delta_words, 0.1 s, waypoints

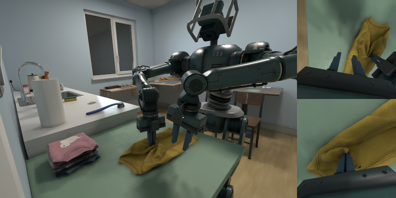R 0 323 552, 1 100 0, 93 -1 38, 3. L 93 256 435, -15 98 15, -68 -21 70, 34. Base. Camera 1182, -1 23 97, 100 5 0

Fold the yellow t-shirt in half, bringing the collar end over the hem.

R left 2 near 1 tipaway 0 open 2 L right 0 tipaway 0 B500500500
